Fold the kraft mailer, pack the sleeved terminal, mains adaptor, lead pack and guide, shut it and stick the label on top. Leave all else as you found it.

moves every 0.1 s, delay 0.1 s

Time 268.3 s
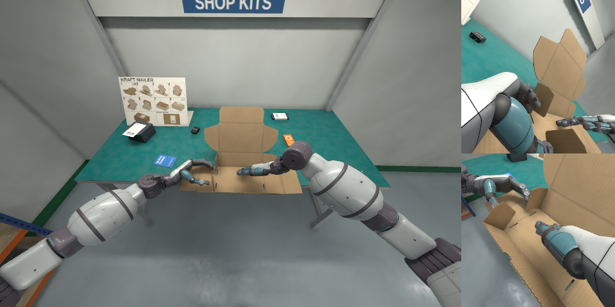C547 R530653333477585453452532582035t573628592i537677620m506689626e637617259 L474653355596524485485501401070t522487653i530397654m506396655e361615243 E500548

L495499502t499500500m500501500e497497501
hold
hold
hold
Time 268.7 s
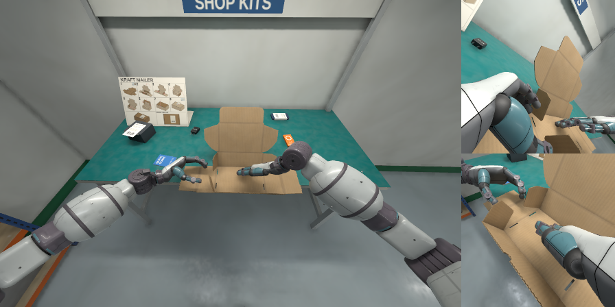C547 R530653333477585454452532582036t573628592i537677620m506690625e637617259 L469649355595524482481500402070t521488653i530397654m506397655e358611244 E500548

hold
L500503503
hold
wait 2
Rm482486512 L504491503499500500500t500502500i500497500m500497500
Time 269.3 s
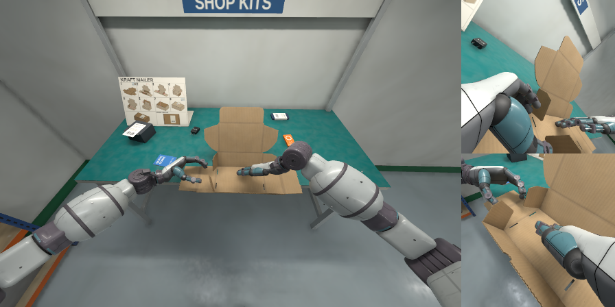C547 R530653333477585454452532582035t573628592i537677620m506690625e637617259 L469649355595524482481500402070t521488653i530397654m506397655e358611244 E500548

L509479504497500500500t500506500i500494500m500494500
L512473506497500500500t500509500i500491500m500490500
L515476508497501500500t500511500i500489500m500489500
L516479510496501500500t500510500i500491500m500491500
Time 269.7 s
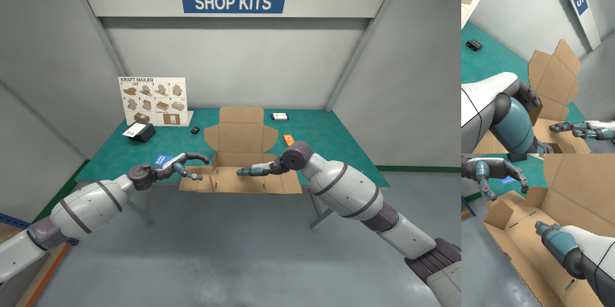C547 R530653333477585453452532582036t573628592i537677620m506690625e637617259 L473640356595524481481497402085t521494653i530389654m506389655e355606249 E500548

L518480512496501500500e497483524
Rm483486513 L520483514496501500500
L522487515495501500500
L523496516494501500500
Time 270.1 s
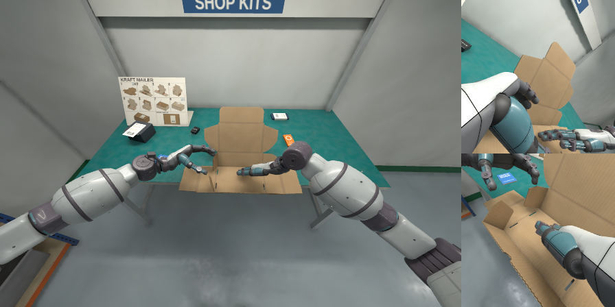C547 R530653333477585453452532582036t573628592i537677620m506690626e637617259 L480632360595522478480492402100t521503653i530382654m506382655e355600259 E500548

Rm482486512 L521505515493501500500
L513514508
L504518500498500499500
Rm482487511 L500517491500499498500
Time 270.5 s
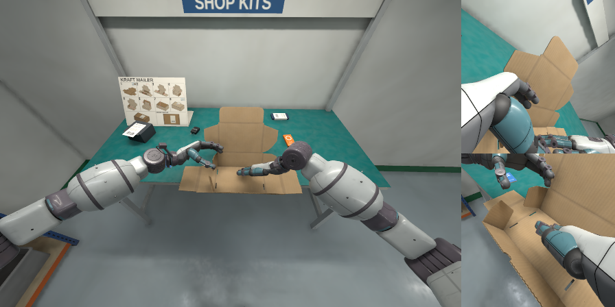C547 R530653333477585453452532582035t573628592i537677620m506689626e636617259 L487634363595520475478485404100t521503653i530382654m506382655e359602264 E500548

L500511487501499498500
Rm482488510 L501507484502500498500
L501506482502500497500
L501508482502500496500e500512479
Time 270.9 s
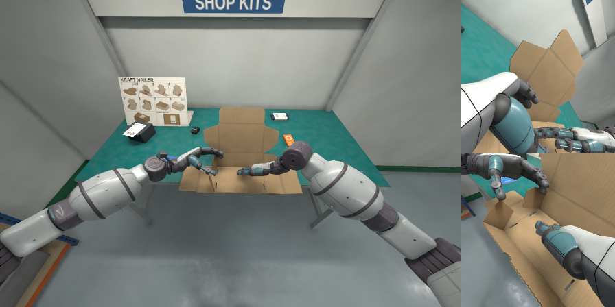C547 R530653333477585453452532582036t573628592i537677620m506690626e637617259 L488637358595518476478487403100t521503653i530382654m507382655e359605259 E500548

Rm482488510 L501510483502500496500e503515478
Rm482488510 L501513489506500496500m498500500e511526476
L501516494509500496500e518533475
Rm482487510 L500513499507500497500m497500500
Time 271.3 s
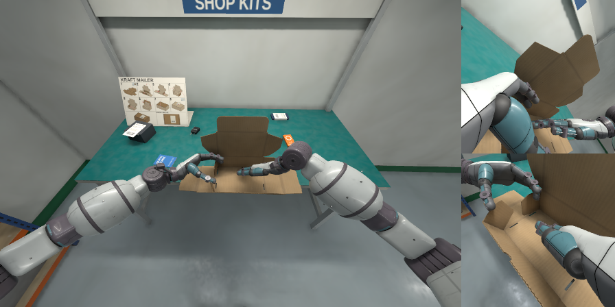C547 R530653333477585453452532582036t573628592i537677620m506690626e637618259 L488639350596515478478495403100t521503653i530382654m508382655e361612250 E500548

hold
Lt499499500m496499500
Rm483486512 Lm496499500
Li500502500m497501500
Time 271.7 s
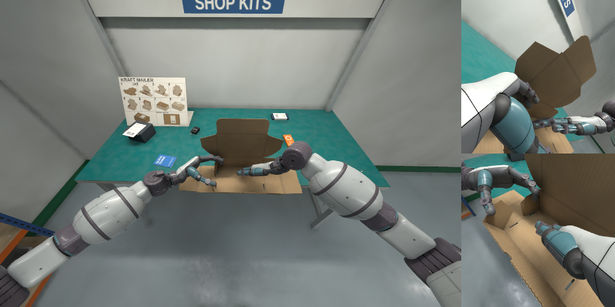C547 R530653333477585453452532582036t573628592i537677620m506690625e637618259 L488641349597515479478504402100t523503653i530382654m507382655e364618245 E500548

Rm483485513 L501507504499500499500t498496500i500506500m498505500
L501508506501500499500t498492500i500509500m498508500
L501508506502501499500t498490500i500510500m498510500
R503513500 L500508506502500499500t496489500i500511500m498511500
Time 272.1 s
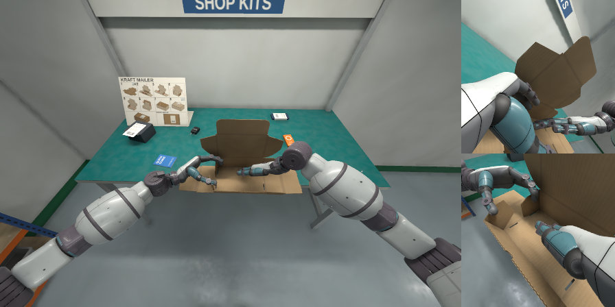C547 R530653333477585453452532582036t573628592i537677620m506690625e637618259 L488641350597515479478507403087t525497654i530390654m507389655e366620245 E500548

R502496500 L501509505502500499500t495490500i500511500m499511500
R504476499485501495500m483484514 L502509505502500499500t495491499i500505500m499510500
R515465494490499497500 L501508504502500499500t494492499i500505500m498505500
R526463488498495502500m497496504 L502508502502500499500t494498499i500504500m498504499
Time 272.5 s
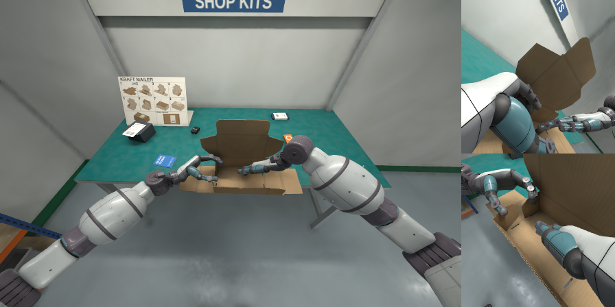C548 R531646331479582447453538579029t573628591i537677620m491677636e637616261 L488641351597514480478511403061t527483654i530401654m508402655e368623243 E500548

R536465483505492506500m512510492 L502507501502500499500t494502500i500501500m498500500
R542469480508490508500m515512490 L502507502t494499500i500502500m498502500
R545471479510489509500m511511490 L502508503501500499500t494495500i500504500m498503500
R541474480510490509500m506505495 Lt495492499i500507499m498504499
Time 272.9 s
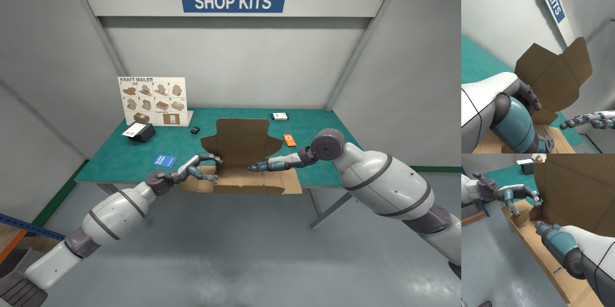C547 R546632324478586454440526576034t573628591i537677620m502686630e649605252 L488642352597515481479515403054t527478653i530404655m507404654e370625243 E500548

R526484488506494505500 Lt495495499
R510495496m502501499 Lt496500500i500501500m498501500
R501501501 L501507502t496504500i500498500m499499500
Lt496505501i500497501
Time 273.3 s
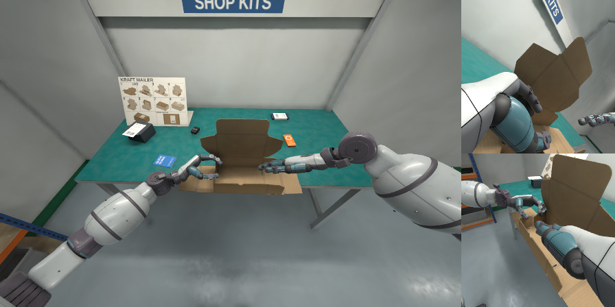C547 R555626320476588459434516573035t573628591i537677620m506690626e660594240 L488642352597515481479517404044t526472653i530409654m507406654e372627242 E500548

Lt496505500
Li500498500
R501501500 Lt495504500i500499500
R501501500
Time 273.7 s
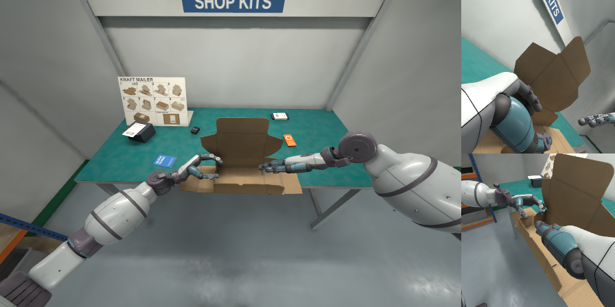C547 R555626320476588459434516573036t573628591i537677620m506690625e660594240 L488642352597514481479516404048t526474653i530406654m508405654e372627242 E500548

Lt495505500i500499500
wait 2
Rt504498501i500498502
Rt522478514i498489512m500492508
Rt526443536i495474523m500473520
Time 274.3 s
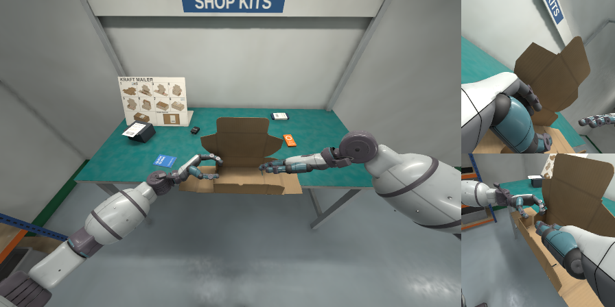C548 R555626319476588459434516573036t573627592i537676620m506690626e660594240 L488642353597514481479516404049t526475653i530405654m508405654e372626242 E500548

Rt500409554i494463528m500454526
Rt448392549i495465521m500458517
Rt431414527m500469509
Rt443448505i499490504m500484503
